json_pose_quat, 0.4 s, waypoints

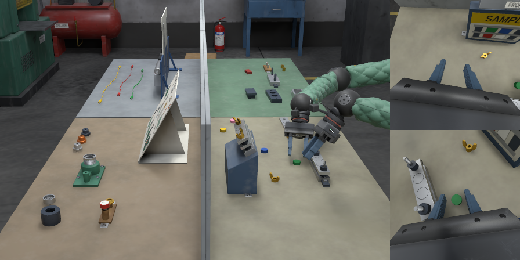R 855 268 924, 11 68 -72, 99 -17 0, 44. L 857 520 1037, 58 20 -79, 3 -97 -23, 44. Camera 1111 2035 1730, 7 -92 -38, -100 -7 -1
{"right": {"position": [0.855, 0.268, 0.924], "rotation": [0.242, -0.709, -0.598, -0.285], "gripper": 0.044}, "left": {"position": [0.857, 0.520, 1.037], "rotation": [0.114, -0.946, 0.020, -0.304], "gripper": 0.044}}

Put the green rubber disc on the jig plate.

{"right": {"position": [0.853, 0.269, 0.898], "rotation": [0.245, -0.705, -0.601, -0.288]}}
